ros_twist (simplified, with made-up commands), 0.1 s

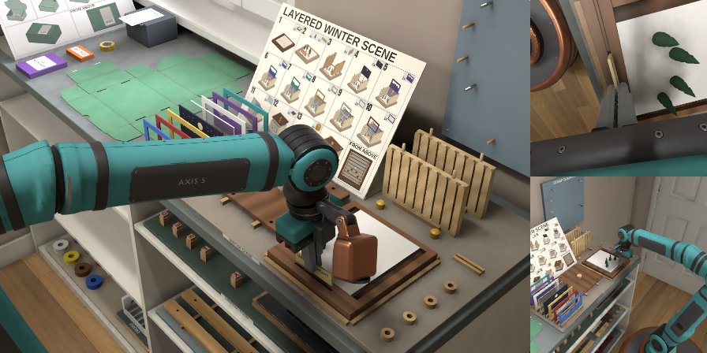R 484 10 69, 11 -1 -99, 95 29 10, 2. Base. Camera 61 -754 875, 33 74 -58, 91 -40 -1

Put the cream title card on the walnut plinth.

twist: {linear: {x: 0.000, y: 0.001, z: -0.022}, angular: {x: 0.00, y: 0.00, z: 0.00}}
gripper: {position: 0.000}
cmd_vel: {linear: {x: 0.000, y: 0.000}, angular: {z: 0.00}}
